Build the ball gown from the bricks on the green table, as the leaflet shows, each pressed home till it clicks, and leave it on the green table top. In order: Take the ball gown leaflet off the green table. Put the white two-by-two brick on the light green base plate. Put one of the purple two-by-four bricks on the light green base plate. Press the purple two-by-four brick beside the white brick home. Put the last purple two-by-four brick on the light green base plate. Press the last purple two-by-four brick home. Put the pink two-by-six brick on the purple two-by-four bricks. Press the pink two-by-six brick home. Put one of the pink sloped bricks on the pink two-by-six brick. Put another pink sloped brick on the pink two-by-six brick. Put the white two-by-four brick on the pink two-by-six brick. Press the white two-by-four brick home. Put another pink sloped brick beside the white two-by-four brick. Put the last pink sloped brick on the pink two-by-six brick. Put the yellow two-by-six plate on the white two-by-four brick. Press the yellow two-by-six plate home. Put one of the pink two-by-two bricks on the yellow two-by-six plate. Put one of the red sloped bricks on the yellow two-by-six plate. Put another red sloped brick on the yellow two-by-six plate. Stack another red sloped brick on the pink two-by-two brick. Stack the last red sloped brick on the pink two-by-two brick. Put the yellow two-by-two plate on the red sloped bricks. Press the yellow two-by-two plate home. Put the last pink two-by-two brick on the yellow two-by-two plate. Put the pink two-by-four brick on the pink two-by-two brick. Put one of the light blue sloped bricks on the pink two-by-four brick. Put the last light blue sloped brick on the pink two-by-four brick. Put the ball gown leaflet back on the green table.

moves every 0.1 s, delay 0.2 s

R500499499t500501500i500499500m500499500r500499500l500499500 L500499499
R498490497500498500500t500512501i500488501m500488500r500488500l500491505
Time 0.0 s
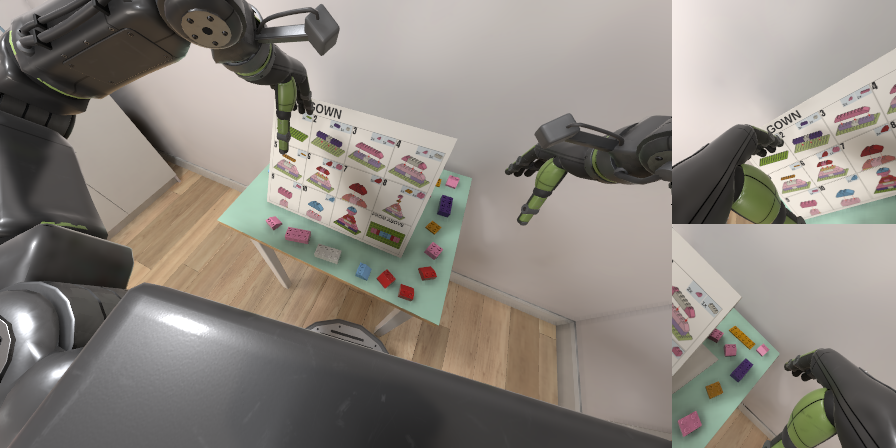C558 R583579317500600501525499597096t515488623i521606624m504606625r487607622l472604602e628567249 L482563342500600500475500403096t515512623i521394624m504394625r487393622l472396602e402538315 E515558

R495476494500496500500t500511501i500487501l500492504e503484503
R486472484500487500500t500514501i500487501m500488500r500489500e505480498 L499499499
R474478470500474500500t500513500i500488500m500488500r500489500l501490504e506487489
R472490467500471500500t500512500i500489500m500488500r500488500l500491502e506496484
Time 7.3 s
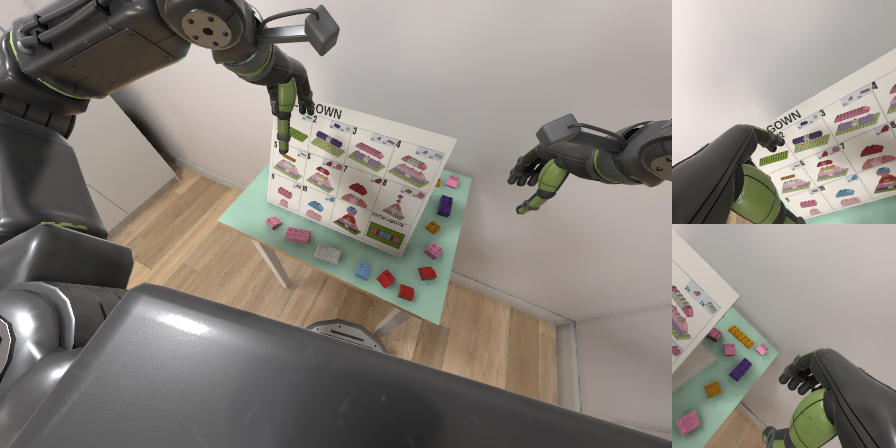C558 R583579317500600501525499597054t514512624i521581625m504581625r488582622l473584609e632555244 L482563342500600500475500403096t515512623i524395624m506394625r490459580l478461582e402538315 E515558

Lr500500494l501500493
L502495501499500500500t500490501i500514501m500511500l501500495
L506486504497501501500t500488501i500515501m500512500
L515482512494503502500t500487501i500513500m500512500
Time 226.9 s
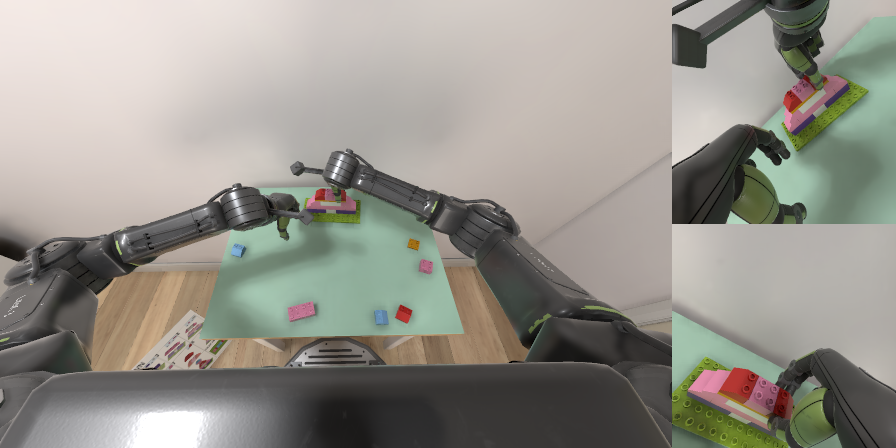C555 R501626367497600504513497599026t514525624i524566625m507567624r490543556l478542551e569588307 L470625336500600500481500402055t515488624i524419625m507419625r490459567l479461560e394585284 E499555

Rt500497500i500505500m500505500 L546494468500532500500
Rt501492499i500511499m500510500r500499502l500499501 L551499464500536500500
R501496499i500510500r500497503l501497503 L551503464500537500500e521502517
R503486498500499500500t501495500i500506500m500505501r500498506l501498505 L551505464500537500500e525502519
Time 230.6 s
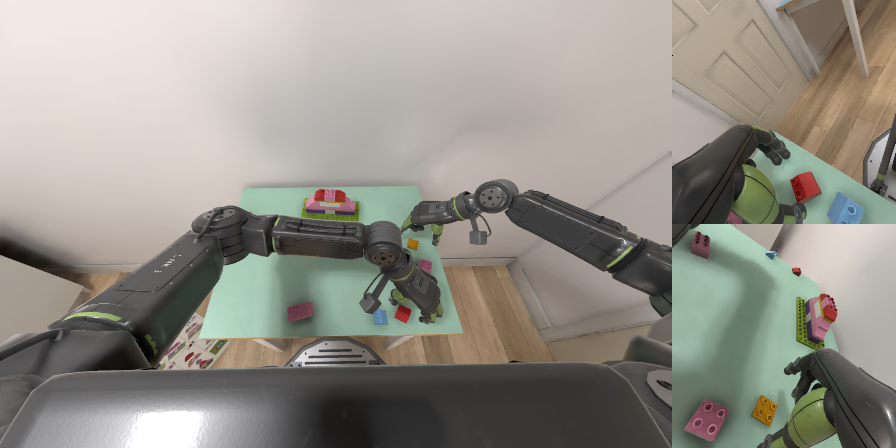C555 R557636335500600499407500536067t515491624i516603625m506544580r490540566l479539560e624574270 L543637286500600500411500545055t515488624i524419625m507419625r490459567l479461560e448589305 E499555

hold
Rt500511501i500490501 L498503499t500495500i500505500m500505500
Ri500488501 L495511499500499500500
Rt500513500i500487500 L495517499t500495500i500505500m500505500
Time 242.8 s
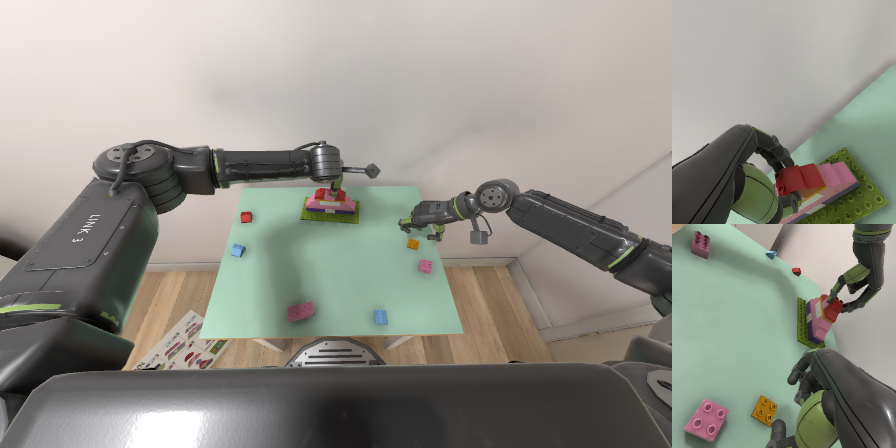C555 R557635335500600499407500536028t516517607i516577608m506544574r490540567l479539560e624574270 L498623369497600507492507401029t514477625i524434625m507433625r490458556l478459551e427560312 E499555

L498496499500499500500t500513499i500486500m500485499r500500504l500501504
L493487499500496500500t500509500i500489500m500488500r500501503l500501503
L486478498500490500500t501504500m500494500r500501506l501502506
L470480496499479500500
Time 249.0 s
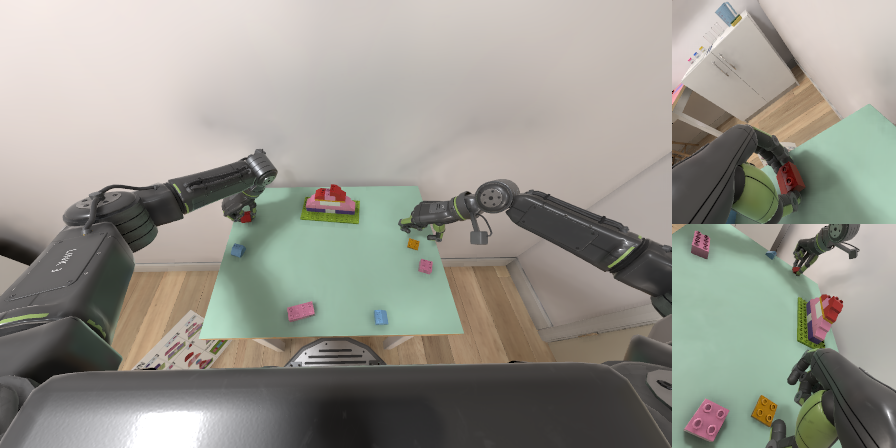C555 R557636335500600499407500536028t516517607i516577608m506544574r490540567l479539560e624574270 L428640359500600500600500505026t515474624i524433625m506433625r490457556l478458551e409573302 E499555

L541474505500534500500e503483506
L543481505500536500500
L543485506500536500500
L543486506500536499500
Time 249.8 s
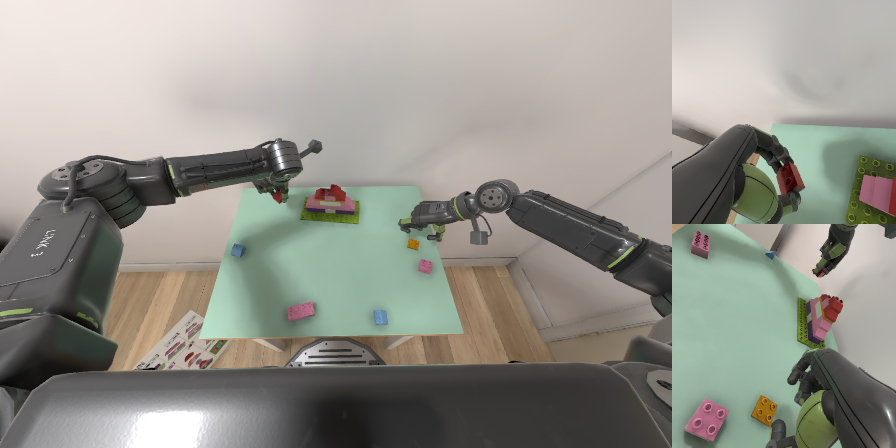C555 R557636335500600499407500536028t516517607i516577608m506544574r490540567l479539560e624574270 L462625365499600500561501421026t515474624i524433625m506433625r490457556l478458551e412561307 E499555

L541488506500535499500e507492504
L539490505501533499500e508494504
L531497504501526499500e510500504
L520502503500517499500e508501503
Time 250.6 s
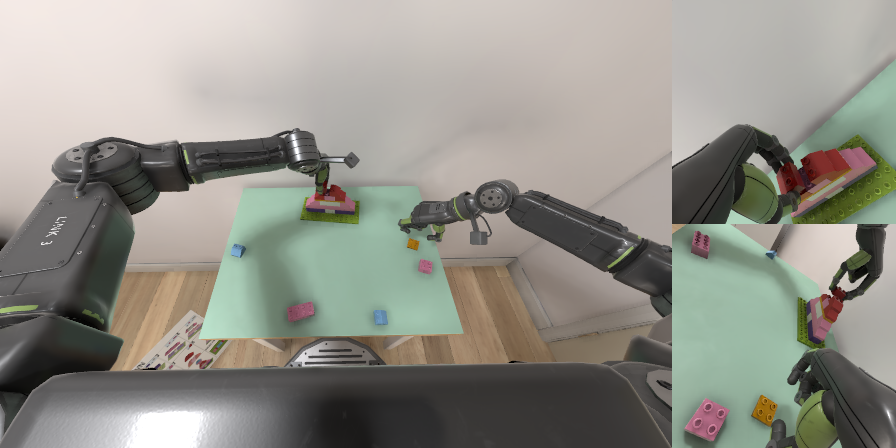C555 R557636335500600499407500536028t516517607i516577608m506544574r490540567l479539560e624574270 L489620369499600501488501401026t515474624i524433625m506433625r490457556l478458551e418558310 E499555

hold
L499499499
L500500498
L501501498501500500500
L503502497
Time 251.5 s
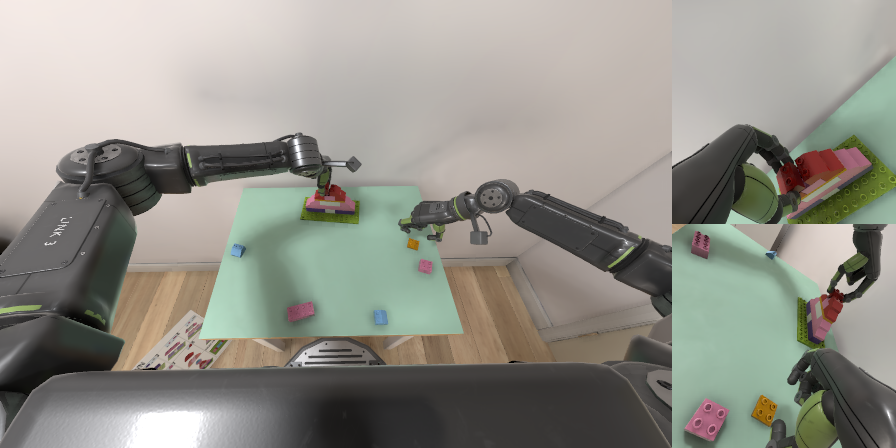C555 R557636335500600499407500536028t516517607i516577608m506544574r490540567l479539560e624574270 L490622368499600502487502401026t515474624i524433625m506433625r490457556l478458551e419559310 E499555

L501502501
L500502501
L500503500
L500504500
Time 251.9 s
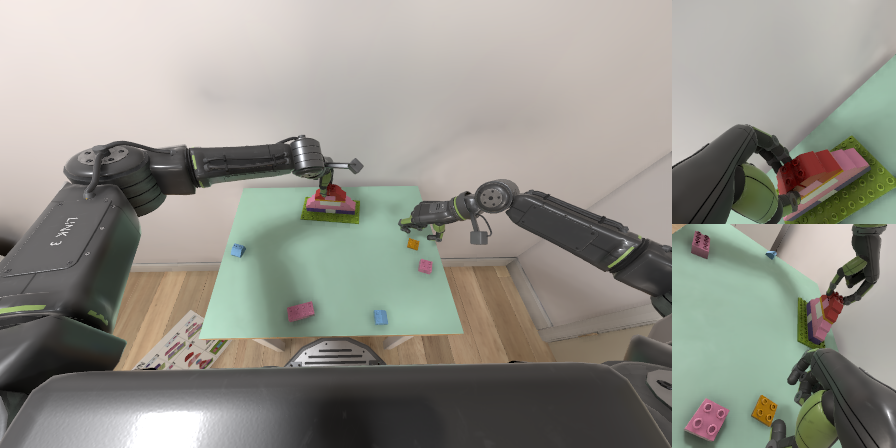C555 R557636335500600499407500536028t516517607i516577608m506544574r490540567l479539560e624574270 L491623369499600502487502401026t514474624i524433625m506433625r490457556l478458551e420560310 E499555

L499505500
L499506499
L499508499
L499509499
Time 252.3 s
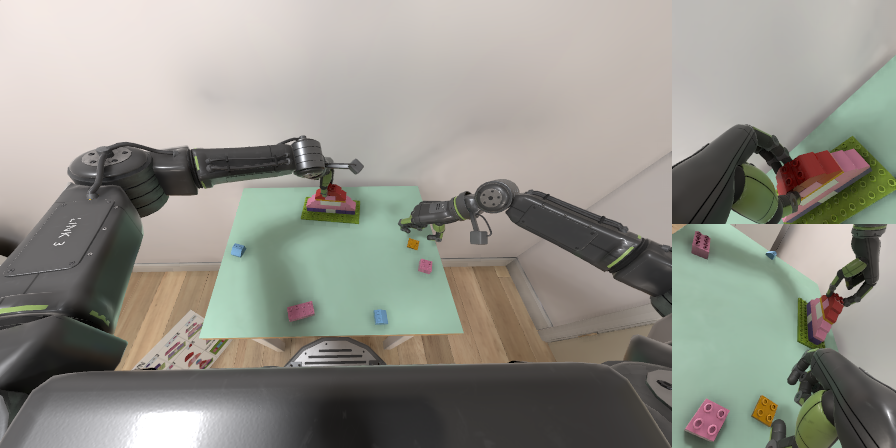C555 R557636335500600499407500536028t516517607i516577608m506544574r490540567l479539560e624574270 L492624370499600503487502401026t514474624i524433625m506434625r490457556l478458551e421561311 E499555

L499509499
L499510499
L499512499500500501500
L499514499t503474492i499510497
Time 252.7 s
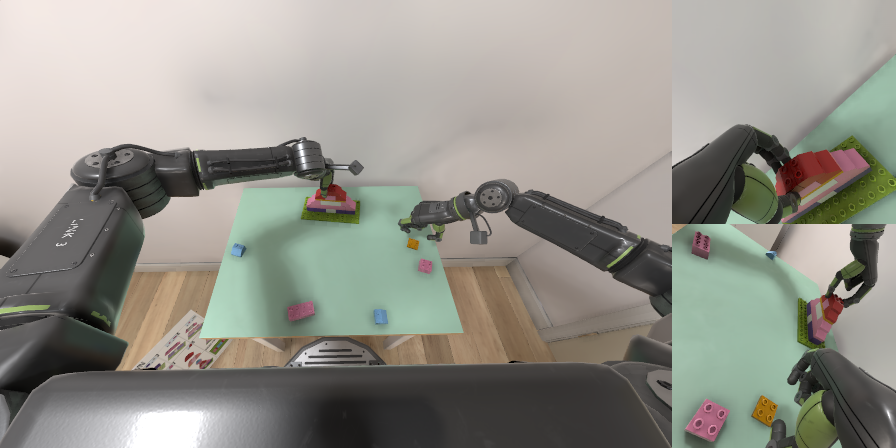C555 R557636335500600499407500536028t516517607i516577608m506544574r490540567l479539560e624574271 L492625370500600503487503401026t514475624i523434625m506434624r490457556l478458551e421561311 E499555

L499499500499500500500
L499495499
hold
hold
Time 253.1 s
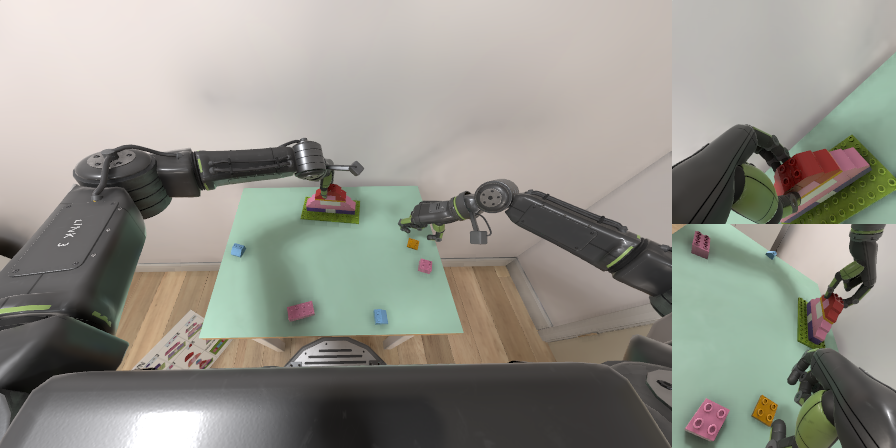C555 R557636335500600499407500536028t516517607i516577608m506544574r490540567l479539560e624574270 L492625370499600502487502401026t514475624i524434625m506434625r490457556l478458551e421561310 E499555

hold
hold
L499498499
hold
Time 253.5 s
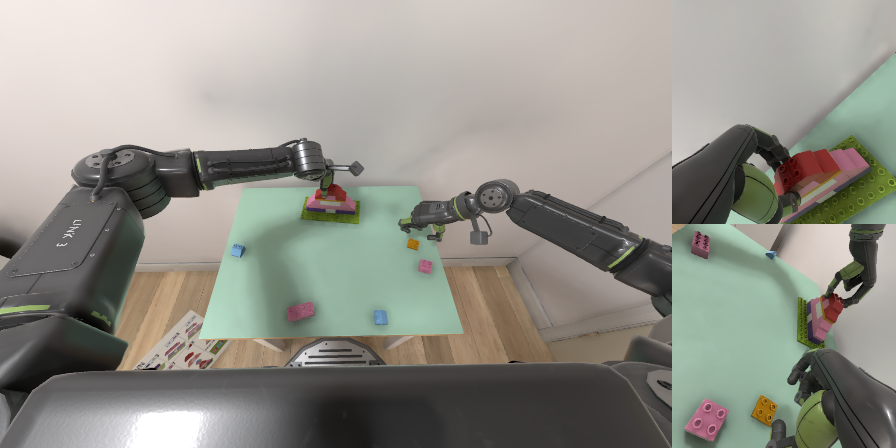C555 R557636335500600499407500536028t516517607i516577608m506544574r490540567l479539560e624574270 L492625369499600502487502401026t514475624i524434625m506434625r490457556l478458551e421561310 E499555

hold
R499507499
R499517500
R500523500 L499498499
R500524500501500499500
R499519499
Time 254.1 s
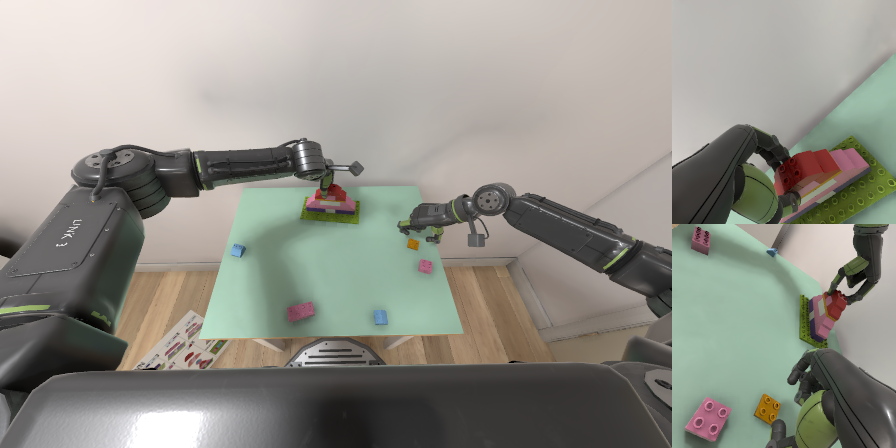C555 R557641335500600499407500536028t516517607i516577608m506544574r490540567l479539560e623576270 L492625369499600502487502401026t514475624i524434625m506434625r490457556l478458551e421561310 E499555

R499512499
R500505498
hold
hold
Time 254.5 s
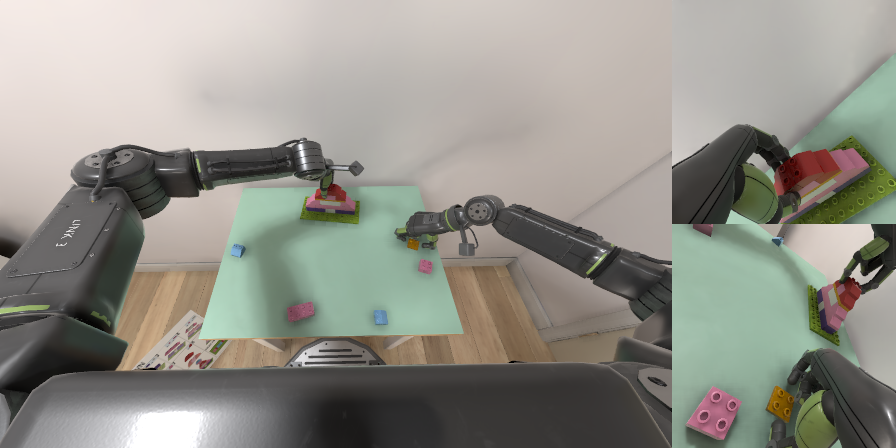C555 R557648335500600500407500536028t516517607i516577608m506544574r490540567l479539560e622579270 L492625369499600502487502401026t514475624i524434625m506434625r490457556l478458551e421561310 E499555

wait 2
R499499500
R499500500
R499501499
R499502499
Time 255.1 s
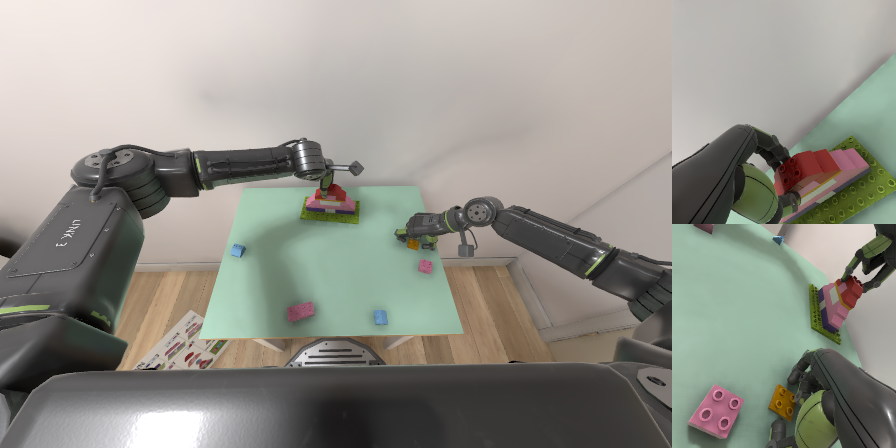C555 R557649335500600500407500536028t516517607i516577608m506544574r490540567l479539560e622579270 L492625369499600502487502401026t514475624i524434625m506434625r490457556l478458551e421561310 E499555

R499502499
R499503499
R500504499500500500500
R500498499
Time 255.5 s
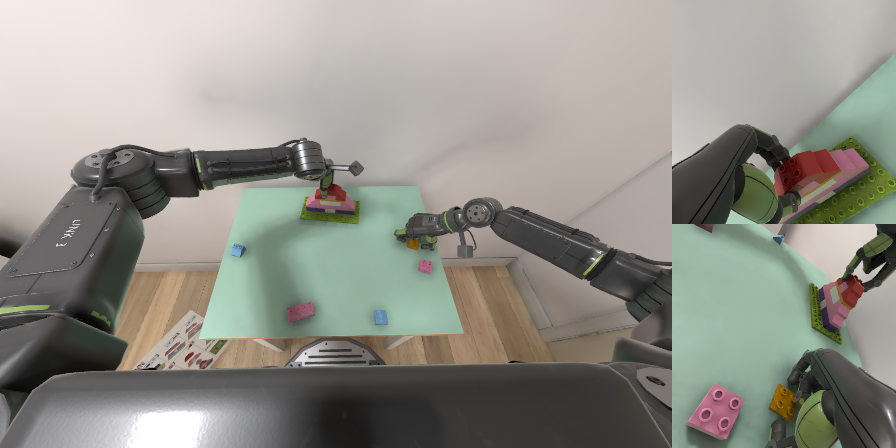C555 R557650336500600500407500536028t516517606i516576607m506544574r490540567l479539560e622580271 L492625369499600502487502401026t514475624i524434625m506434625r490457556l478458551e421561310 E499555

hold
R499499499
hold
hold
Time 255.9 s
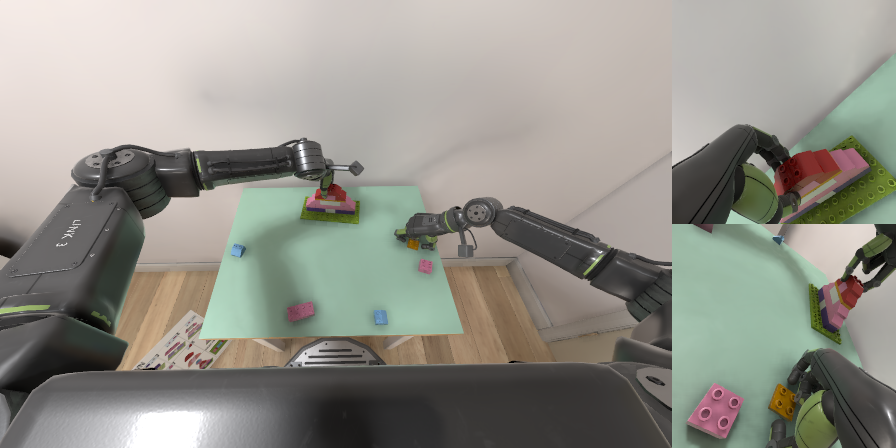C555 R557649335500600500407500536028t516517607i516577607m506544574r490540567l479539560e622580270 L492625369499600502487502401026t514475624i524434625m506434625r490457556l478458551e421561310 E499555

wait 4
Rt501505500i501495500 Lt501487497i499505499m500507498
R499500499 L500499499t500501500i500501500m500501500
Lt500502500i500498500m500498500
Rt500502500i500495500 Lt500504500i500496500m500496500
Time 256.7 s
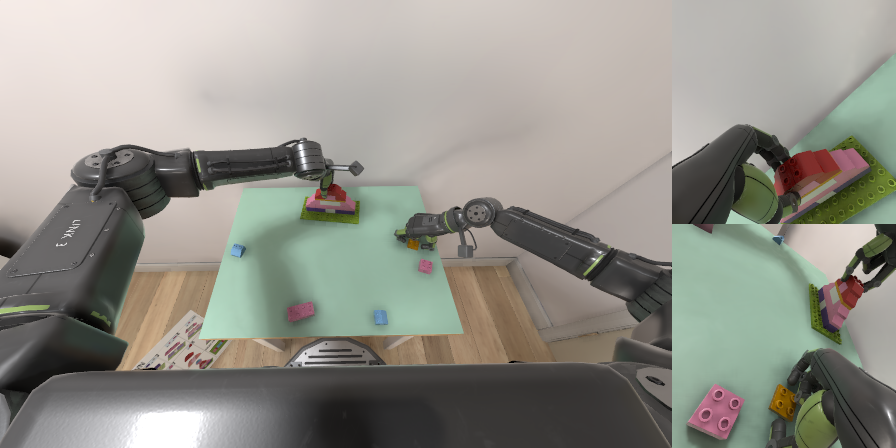C555 R557649335500600500407500536022t517521607i517573607m506544574r490540567l479539560e622580270 L492625369499600502487502401029t514477624i524433625m506434625r490457556l478458551e421561310 E499555

R500500499 L499498499t500509500i500489500m500488500r500501502l500501501
Rt500501500i500496501 L499496499t501512500i500487500m500486500r500504504l501502505
Rt500503500i500496501 L499485499t501509500m500490500r500501505l500501503
Rt501503500i501496501 L498472497500502500500t500503500i500496500r500501503l501502506
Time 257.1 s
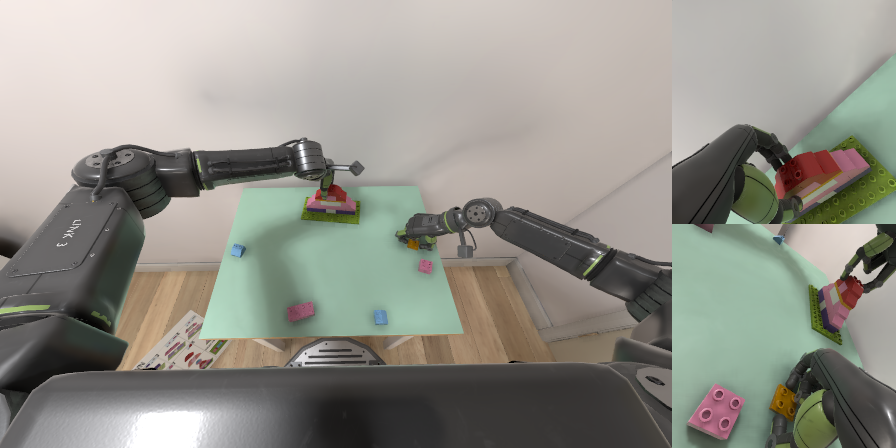C555 R557650335500600500407500536019t517523607i517569607m506544574r490540567l479539560e622580271 L492624369499600502487502401046t515485624i524423625m506423625r490458558l478459552e421561310 E499555

Rt500501500i500498501 L496468485500513500500r500499505
Rt500501499i500499499r500500499l500500499 L494472473500525500500
Rt500503498i500496498m500500497r500500497l501500497 L493483465500532500500l500500502e467487486
Rt500505498 L493494462499536500500r500500502e468492484
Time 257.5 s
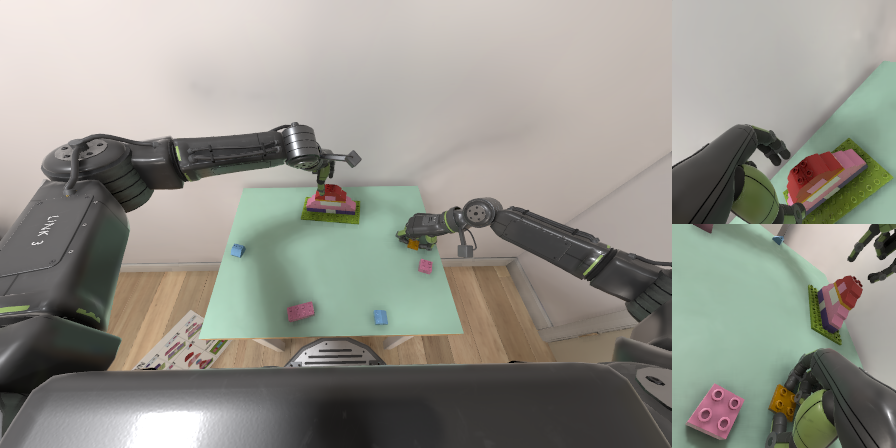C555 R557649335500600500407500536017t517524607i517567608m506544574r490540566l479539560e621580270 L491612364499600503469502405054t515488624i524419625m506419625r490459563l479461558e413555308 E499555

Rt500505499i501494499m500500497r500500497l501501497 L492499460499537500500e470494483
Rm500500497r500500497l501500497 L492499460499537499500r500501501
Rm500500497r500500497 L493500460499537499500r500501501
Ri501494498m500500497r500500497l500500498 L493500460500538499500
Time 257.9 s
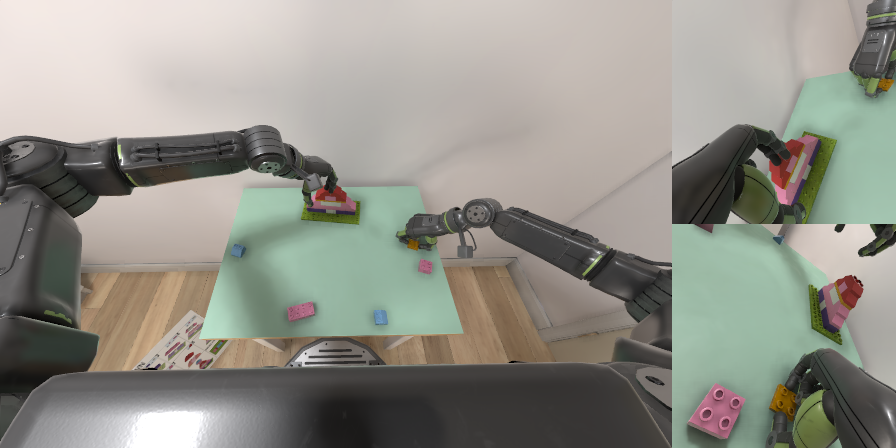C555 R557650335500600500407500536015t517525607i517567608m506544570r490540563l479539556e622580271 L488611347500600502424501435054t515488624i524419625m506419625r490459565l478461559e400552301 E499555

L492500461500538500500
Rm500500497r500500497l500500498 L492500461499537500500
L493499460499537500500
Rm500500497r500501497l500501498 L493500460499537500500
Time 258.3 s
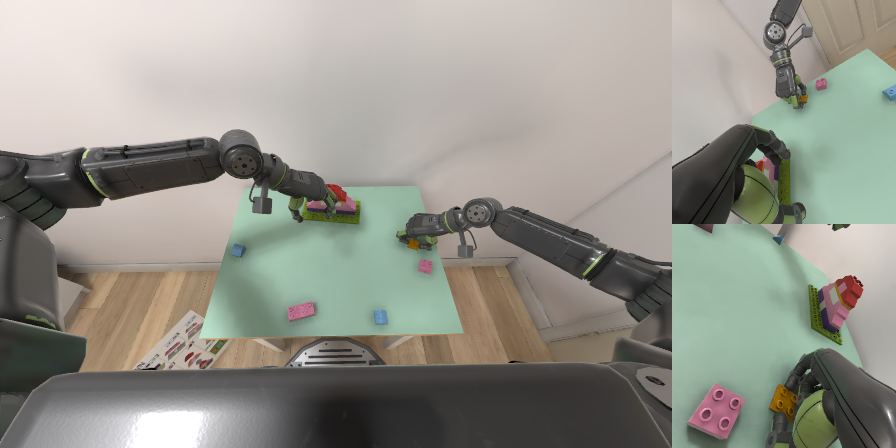C555 R557650336500600500407500536015t517525607i517567608m506544567r490540560l479539554e622580271 L485611330501600502401501486054t515488624i524419625m506419625r490460566l478461559e394554296 E499555

L493500460499538500500e503505502
Rm500501498 L493500460499538500500e505503504
Rr499501499l500501499 L493500460500537501500e508504506
L493500460500537501500e509505507
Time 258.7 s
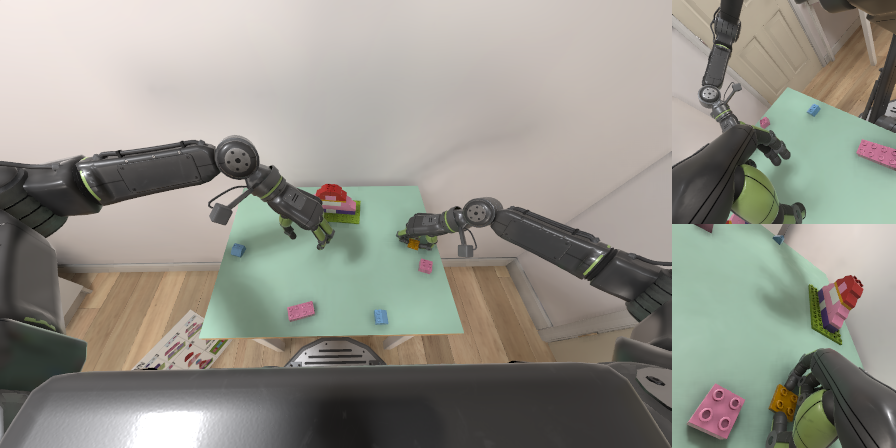C555 R557649336500600500407500536016t517525607i517567608m506544564r491541557l479540552e622580271 L482611313501600501409501542054t515488624i524419625m506419625r490460566l478461559e393556295 E499555

L493500459499538501500e513503510
Rr500502499l500501500 L493501461499537501500e514502511
L493509463500535500500e515507510
L494521466500531500500e515512509
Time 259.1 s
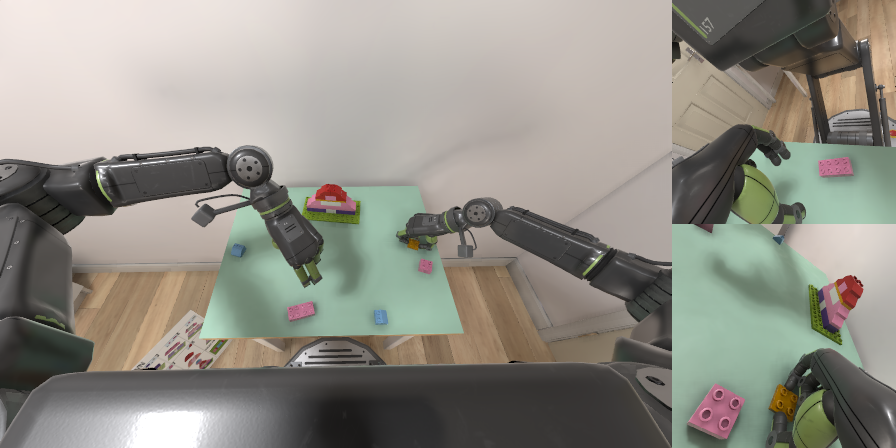C555 R557649336500600500407500536016t517525607i517567608m506545563r490542556l478541551e622580271 L480611296500600501446500584054t515488624i524419625m506419625r490460566l478461559e398558299 E499555

L496538479499519501500e513519506
L498551492499507501500
R499500499 L499546498500501500500
L499533499
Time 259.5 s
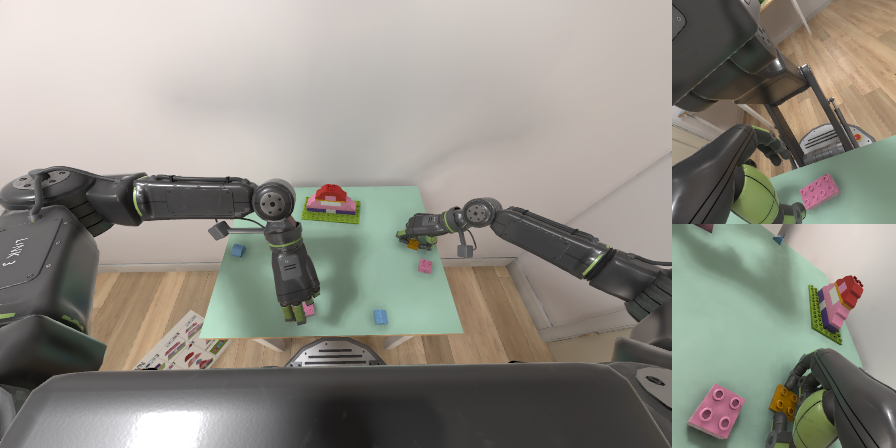C555 R557649336500600500407500536016t517525607i517567608m506545563r490543556l478542551e622580271 L478630286500600499474500597054t515488624i524419625m506419625r490460566l478461559e403566301 E499555

L499517500
L500505500
hold
hold
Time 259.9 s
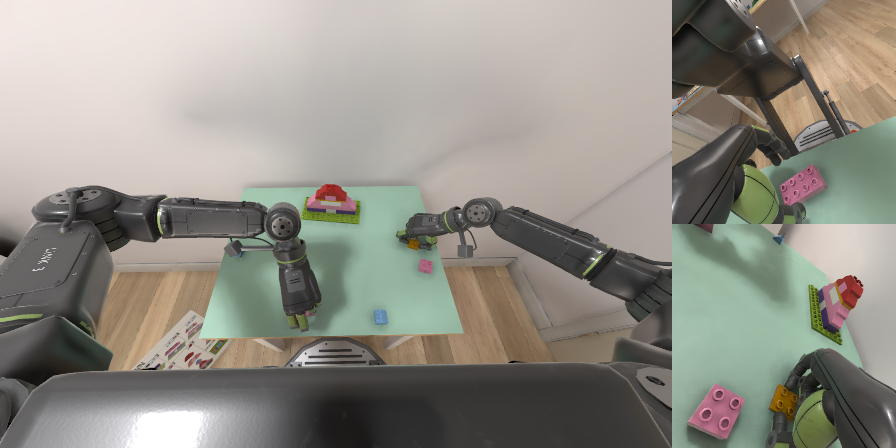C555 R557649336500600500407500536016t517525607i517567608m506545563r490543556l478542551e622580271 L478636286500600500474500597054t515488624i524419625m506419625r490460566l478461559e404571300 E499555

R499498499
R499495499
R499492499
R499490500
R497485501500501500500
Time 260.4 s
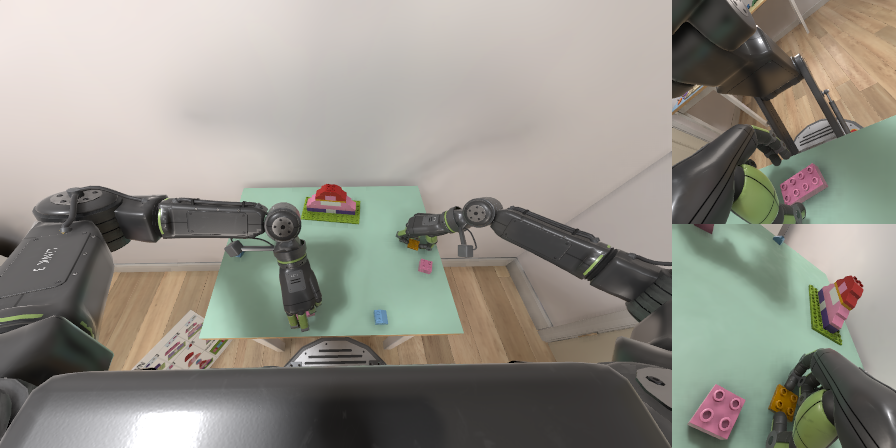C555 R557648335500600500407500536016t517525607i517567608m506545563r490543556l478542551e622579271 L478636286500600500474500597054t515488624i524419625m506419625r490460566l478461559e404571300 E499555

R493479503500504500500 L499499499
R485472508500509500500
R476467512500514500500
R469469515501518500500
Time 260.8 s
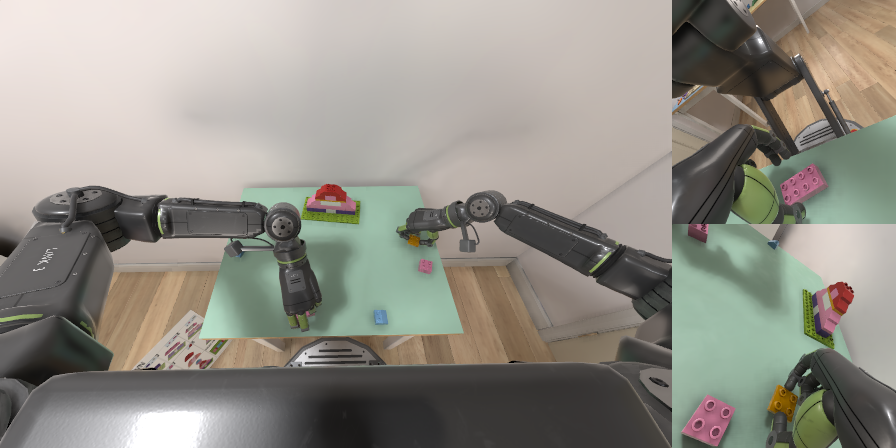C555 R555642336500600500409500540016t517525607i517567608m506545563r490543556l478542551e622577272 L478636286500600500474500597054t515488624i524419625m506419625r490460566l478461559e404571300 E499555

R464473518501520500500
R462477519500522500500
R460480520500523500500
R460483519501523500500
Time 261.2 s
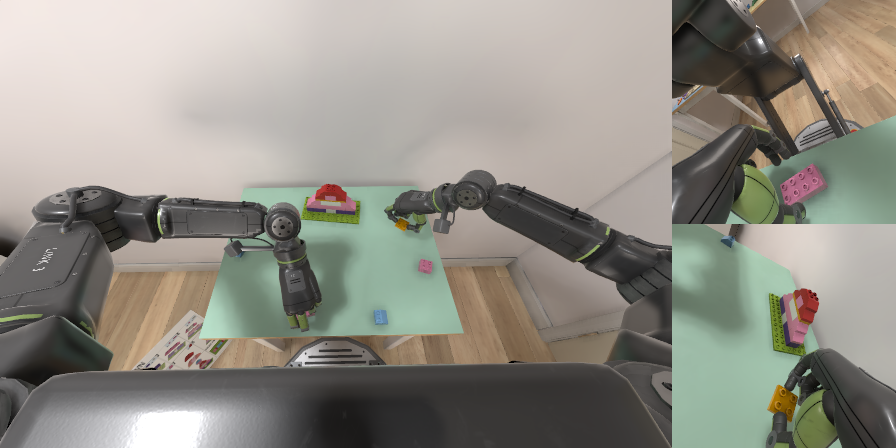C555 R539628345500600500426500567016t517525607i517567608m506545563r490543556l478542551e616579281 L478636286500600500474500597054t515488624i524419625m506419625r490460566l478461559e404571300 E499555

R460484519501524500500
R461484520501524500500
R460485519501524500500
R460485519501523500500
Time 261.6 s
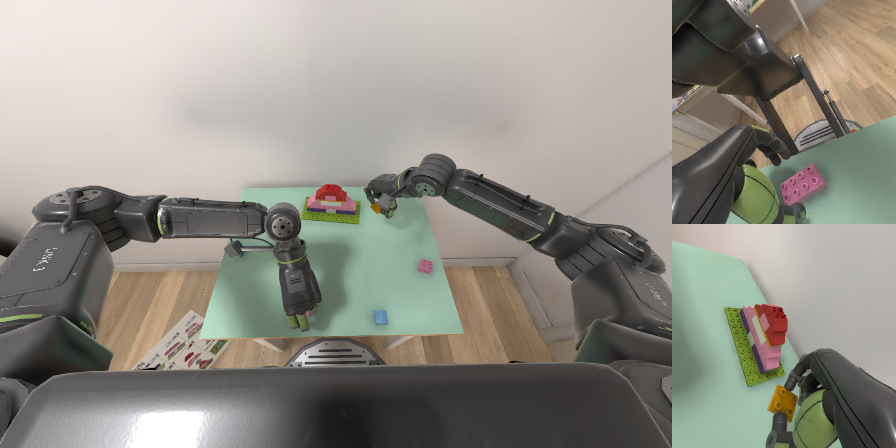C555 R524622352500600500450500587016t517525607i517567608m506545563r490543556l478542551e600584295 L478636286500600500474500597054t515488624i524419625m506419625r490460566l478461559e404571300 E499555

R460486519501523500500e447497529
R459489520501524500500
R461493519501524500500
R469502514501519500500
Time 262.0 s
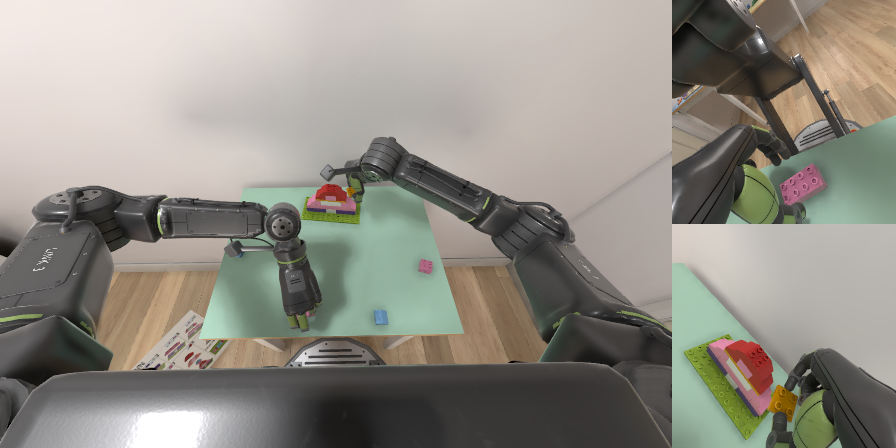C555 R504616363499600501488499599016t517525607i517567608m506545563r490543556l478542551e577583307 L478636286500600500474500597054t515488624i524419625m506419625r490460566l478461559e405571300 E499555

R479509509501513499500
R491507504501506500500
hold
hold
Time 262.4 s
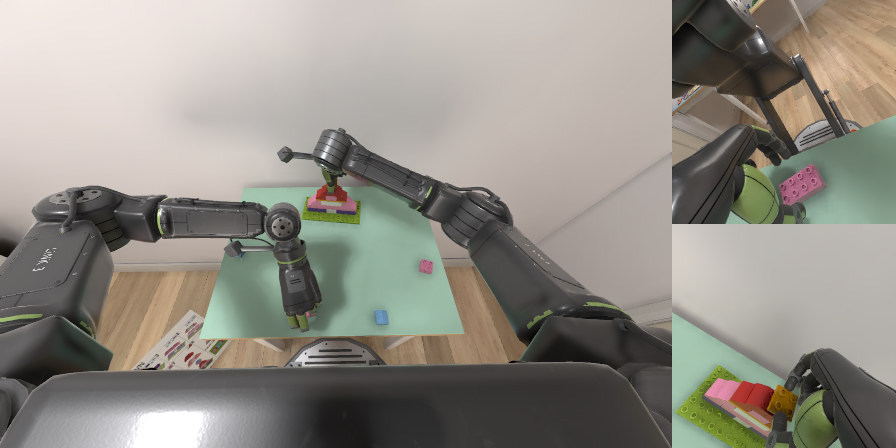C555 R495618367500600501509499600016t517525607i517567608m506545563r490543556l478542551e561584310 L478636286500600500474500597054t515488624i524419625m506419625r490460566l478461559e405571300 E499555

R501499499500500500500
hold
hold
R501501499498500503500
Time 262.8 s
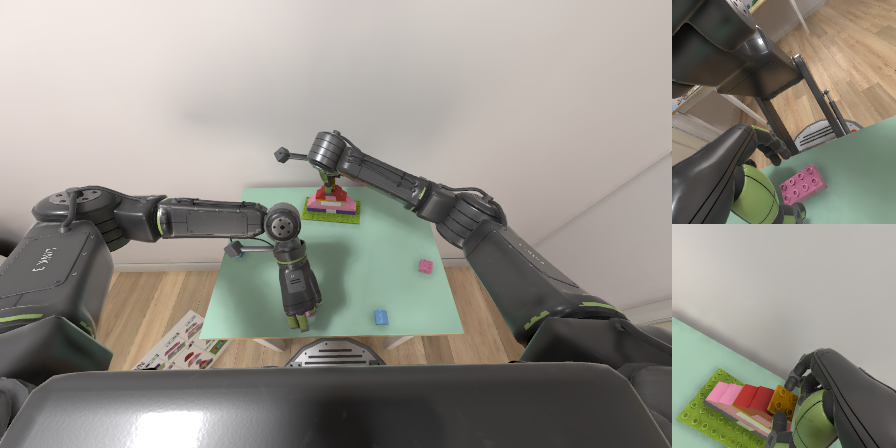C555 R494618368500600501509499600016t517525607i517567608m506545563r490543556l478542551e561584310 L478636286500600500474500597054t515488624i524419625m506419625r490460566l478461559e405571300 E499555

R502504500496500506500
R503505500494499507500
R503505499495499505500
R503503500498500503500
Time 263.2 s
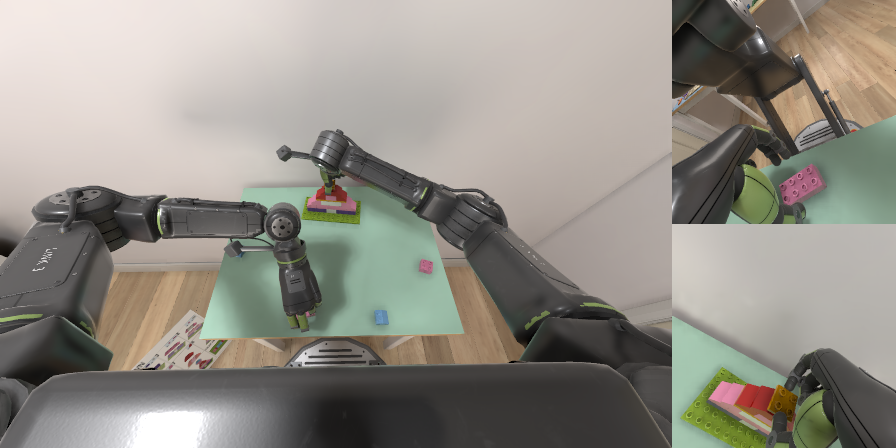C555 R494619368494600497509504600016t517525607i517567608m506545563r490543556l478542551e563585309 L478636286500600500474500597054t515488624i524419625m506419625r490460566l478461559e405571300 E499555

R503502501
R503502501
R502503500
R501499499
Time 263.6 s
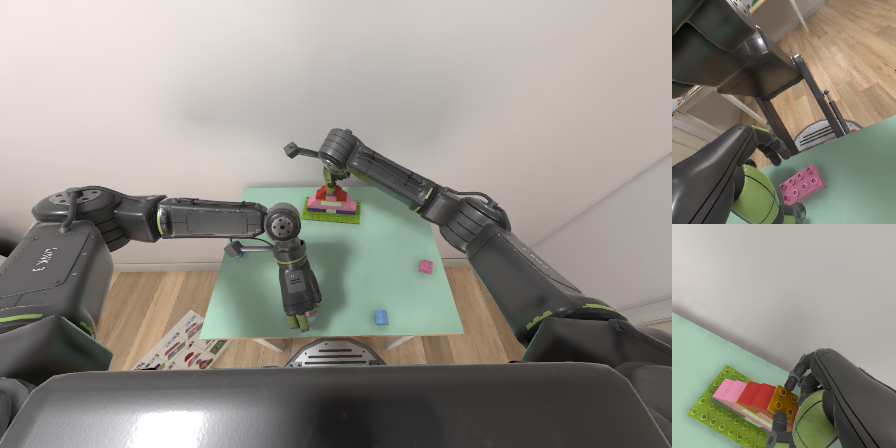C555 R495621368490599494508507599016t517525607i517567608m506545563r490543556l478542551e564586309 L478636286500600500474500597054t515488624i524419625m506419625r490460566l478461559e405571300 E499555

R500499499
hold
hold
hold
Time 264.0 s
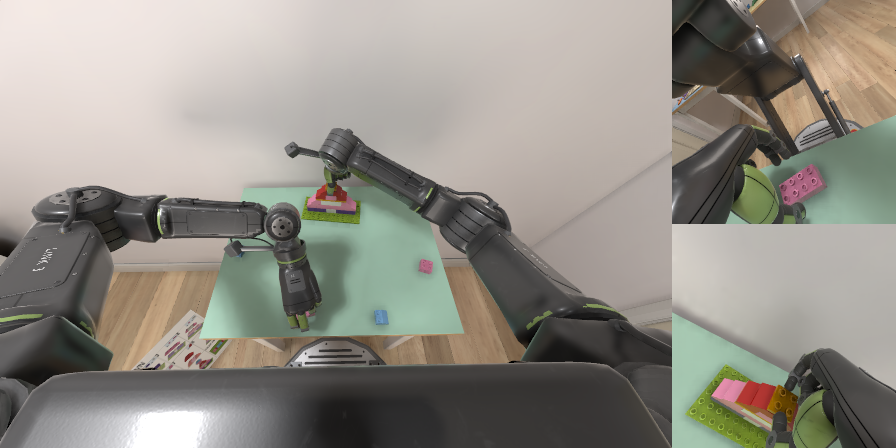C555 R495621368490599493509507599016t517525607i517567608m506545563r490543556l478542551e564586309 L478636286500600500474500597054t515488624i524419625m506419625r490460566l478461559e405571300 E499555

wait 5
R501499498
hold
hold
R501499499
hold
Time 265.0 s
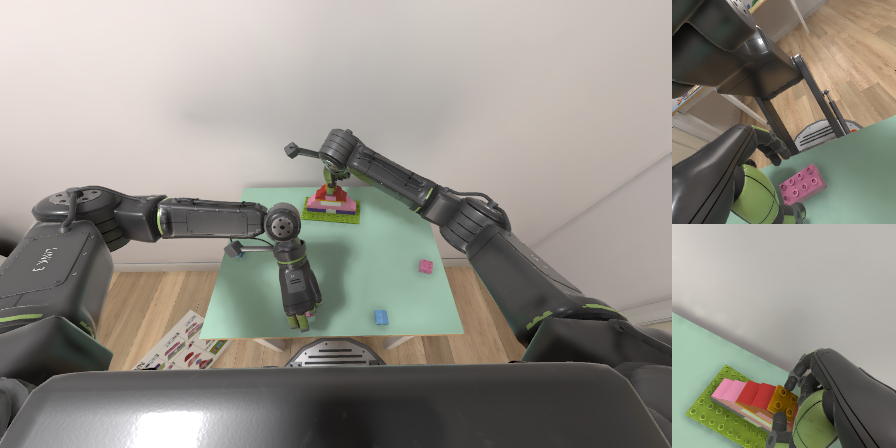C555 R495621368491599494509507599017t517524607i518567608m506545563r490543556l478542551e564586309 L478636286500600500474500597054t515488624i524419625m506419625r490460566l478461559e405571300 E499555

hold
Rt500503499i501497499
R501498499t499500500i500499500
Rt500498500i500502500
Rt499495501i499505500
R501499499t499490501i498512500m500499503r500499502l500499501
Rt497486509i498515509m500500506r500497503l501498505
Ri499511509m500500506r500498506l500499503
Rm500500506r500499504l501499506
Rt500498502i500503503m500499505l501499504
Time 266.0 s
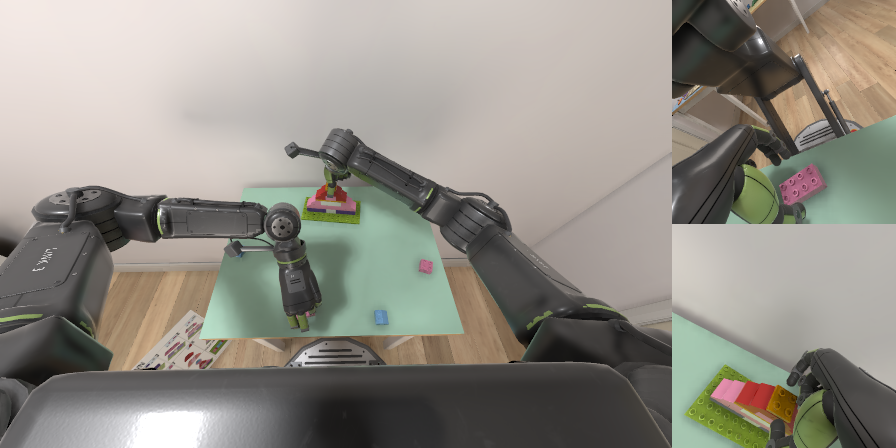C555 R495621368490599494509507599038t514511615i515583615m506544568r490541559l478540554e564586309 L478636286500600500474500597054t515488624i524419625m506419625r490460566l478461559e405571300 E499555

Rm500499504r500500502
Rr500500502l500500502
Rr500500502l500500501
R500495499m500500501r500500502l500500501
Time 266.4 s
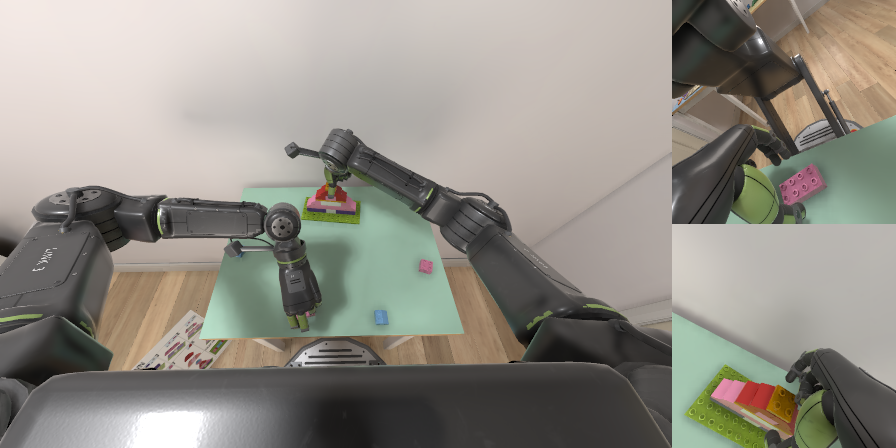C555 R495621368490599494509507599041t515509617i515586618m506543573r490540563l479539558e564586309 L478636286500600500474500597054t515488624i524419625m506419625r490460566l478461559e405571300 E499555

R500488499r500500502
R500484499r500500502
R501483500
R501486503502500499500
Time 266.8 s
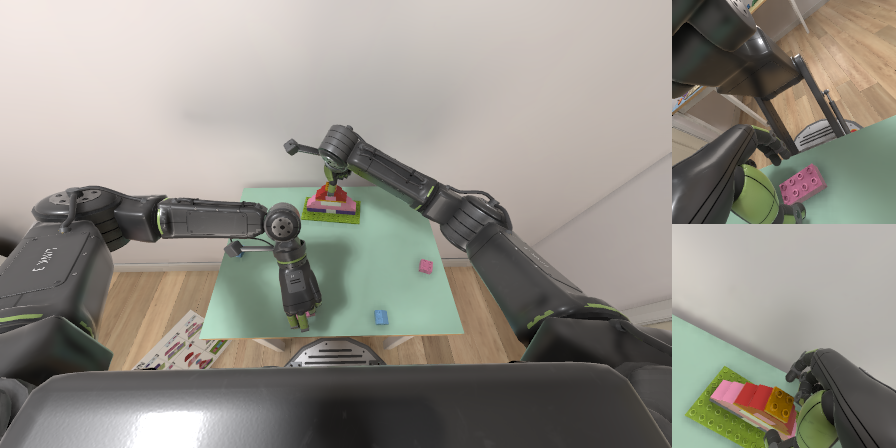C555 R495617368491599494509507599040t515509617i515586618m506543574r490540565l479539559e564584309 L478636286500600500474500597054t515488624i524419625m506419625r490460566l478461559e405571300 E499555

R501492508505500497500
R502497511507500495500
R502498513509500495500
R502500512509500495500
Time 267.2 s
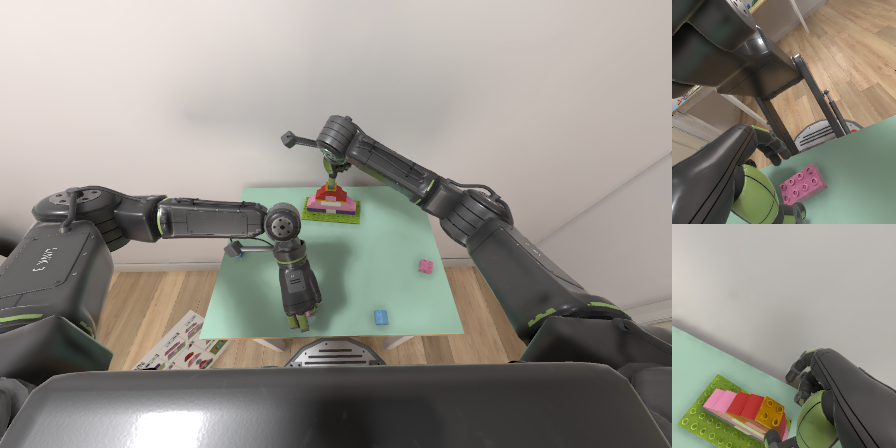C555 R496614371495600500509501600041t515509617i515586618m506543574r490540566l479539559e563582311 L478636286500600500474500597054t515488624i524419625m506419625r490460566l478461559e405571300 E499555

R502502511508500496500
R502502509506500497500
hold
hold
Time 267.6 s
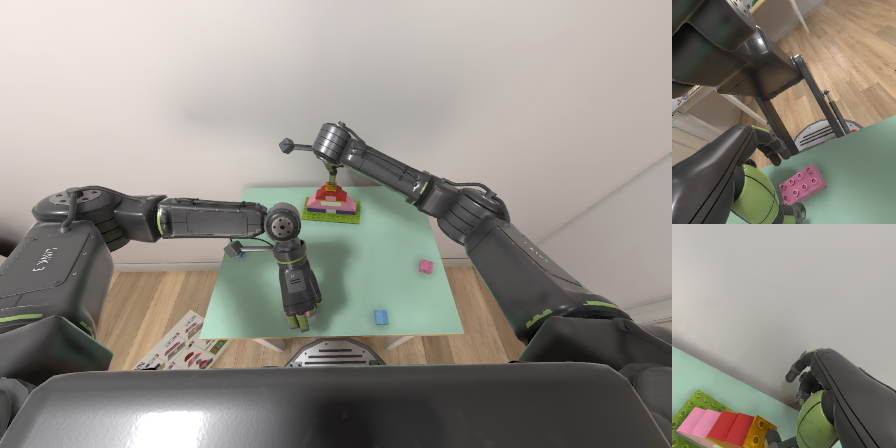C555 R497615377501599512508488599040t515509617i515586618m506543574r490540566l479539559e561582311 L478636286500600500474500597054t515488624i524419625m506419625r490460566l478461559e405571300 E499555

hold
R501500499
R501503499
R501505499
R501505499
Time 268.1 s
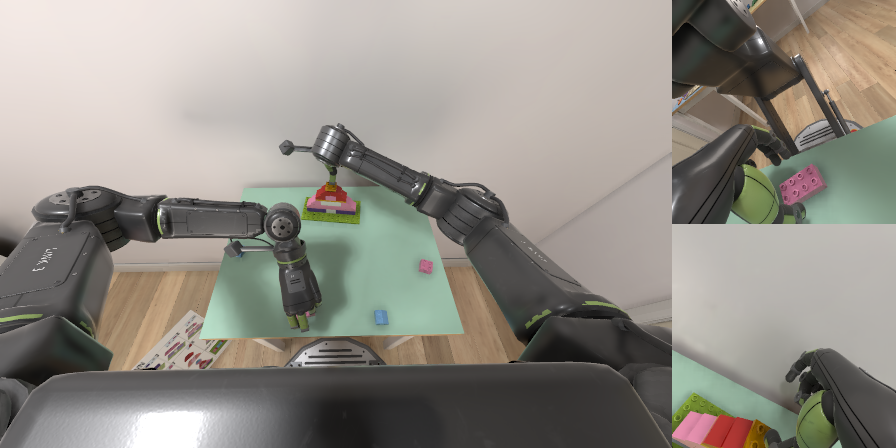C555 R497615377501599512508488599041t515509617i515586618m506543574r490540566l479539559e561582311 L478636286500600500474500597054t515488624i524419625m506419625r490460566l478461559e405571300 E499555

R501505499
R502506499t501499501
R502507499
R502509499
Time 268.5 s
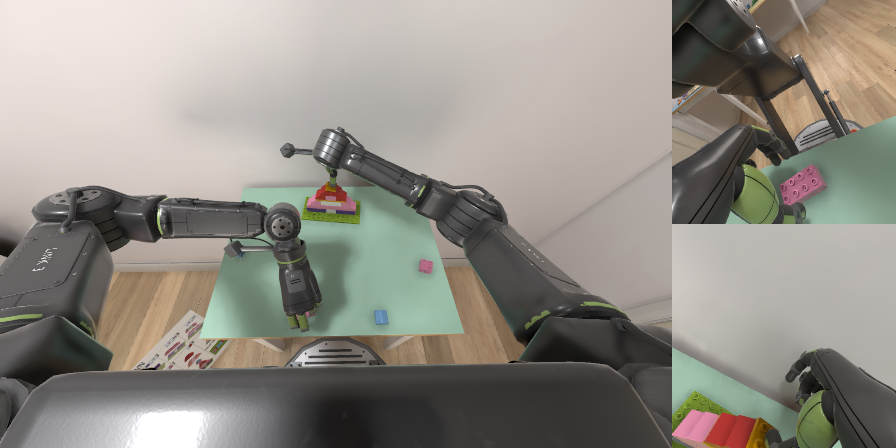C555 R497617378501599512508488599040t514509616i515586618m506543574r490540566l479539559e561583311 L478636286500600500474500597054t515488624i524419625m506419625r490460566l478461559e405571300 E499555

R502511500t501498501
R503514500
R504515500
R504518500t502497502
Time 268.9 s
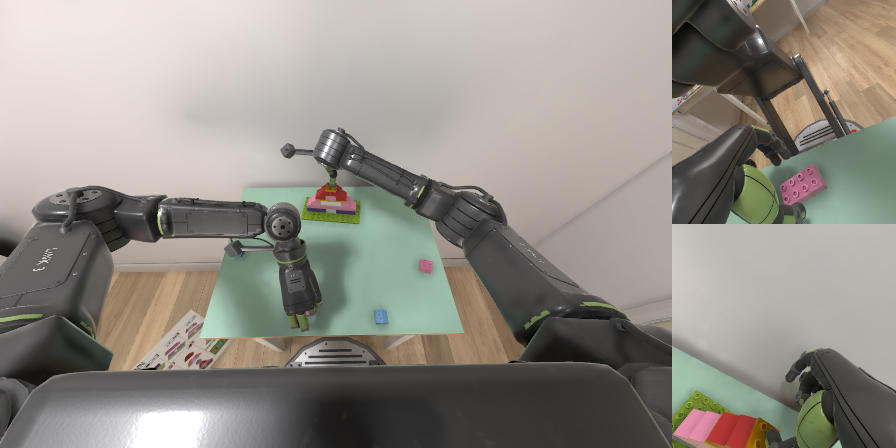C555 R496617378500599511508489599040t514510616i515586618m506543574r490540566l479539559e561583311 L478636286500600500474500597054t515488624i524419625m506419625r490460566l478461559e405571301 E499555

R504520500
R501500500500500500500
R502500500501500499500t503496502
hold
